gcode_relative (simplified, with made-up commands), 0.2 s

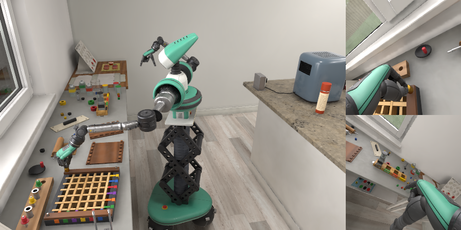R 318 -400 331, 1 1 -100, 98 17 1, 72, tips 15 -12 123, 15 105 124, 7 44 75, -10 40 66, -21 39 60. L 483 679 84, 4 1 -100, -79 -61 -4, 0, tips 15 -40 124, 17 -51 125, 6 -44 65, -10 -42 57, -22 -41 52. Base. Camera -289 1728 962, 17 -88 -44, -98 -18 -1

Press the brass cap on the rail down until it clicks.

T1 G91 G1 X0.0 Y0.0 Z0.0 A0.0 B0.0 C0.0 S71.5
T2 G91 G1 X0.3 Y-2.5 Z15.6 A-0.5 B1.3 C0.2 S0.2
T2 M100 (thumb) -0.3 11.9 1.2
T2 M100 (index) -1.6 -12.4 1.8
T2 M100 (middle) 0.0 0.1 3.6
T2 M100 (ring) 0.1 0.1 1.1
T2 M100 (little) -0.2 0.2 2.0
